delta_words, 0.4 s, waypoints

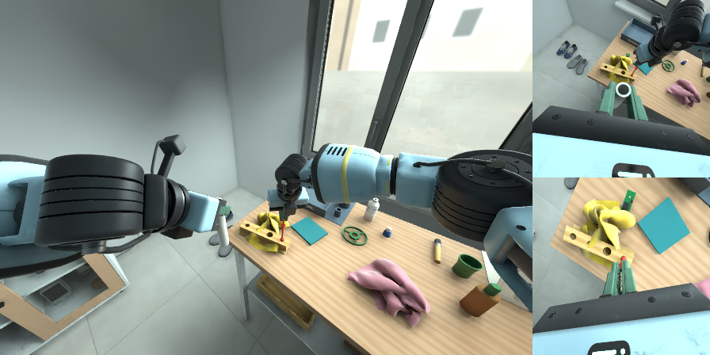R 58 421 443, -4 97 25, 99 0 14, 5. L -97 240 279, 29 65 70, 93 0 -38, 21. Base. Camera 567, 0 52 86, 100 0 0

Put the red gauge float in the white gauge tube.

R right 1 up 47 tipaway 0 close 4 L right 0 close 21 B500500500
